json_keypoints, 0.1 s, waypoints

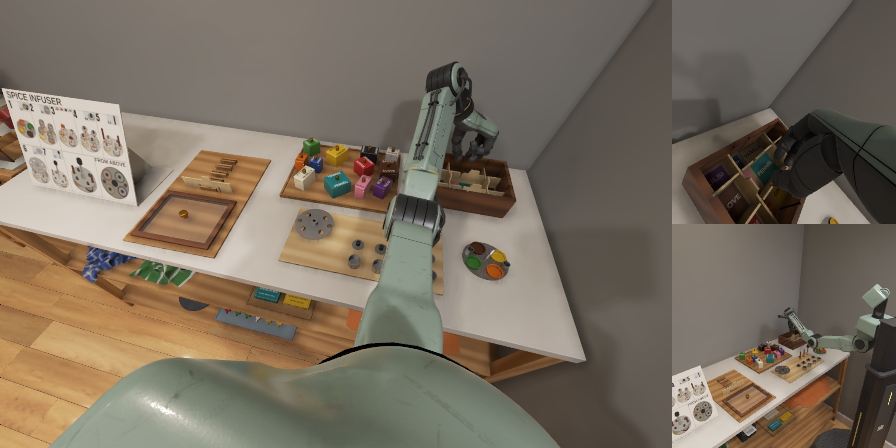R 848 89 142, 3 -8 -100, 64 -77 8, 16, tips 19 39 148, 31 74 150, 8 74 150, -13 48 80. Base. Head 35 52. Camera 93 43 624, 51 35 -78, 57 -82 0
{"arm": {"points": [843.9, 98.6, 261.1, 836.3, 102.6, 140.1, 859.2, 75.1, 143.0], "thumb": [19.4, 38.7, 148.5], "index": [31.1, 73.5, 149.8], "middle": [7.8, 73.9, 149.6], "ring": [-13.1, 48.0, 79.6]}, "base": [0.0, 0.0, 0.000], "head": [0.602, 0.900]}

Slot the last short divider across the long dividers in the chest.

{"arm": {"points": [813.1, 224.6, 256.2, 786.2, 199.6, 140.5, 817.5, 182.0, 142.6], "thumb": [19.5, 37.1, 148.5], "index": [31.1, 73.1, 149.7], "middle": [7.8, 73.8, 149.6], "ring": [-13.1, 48.4, 80.0]}, "base": [0.1, 0.0, -0.001], "head": [0.599, 0.900]}
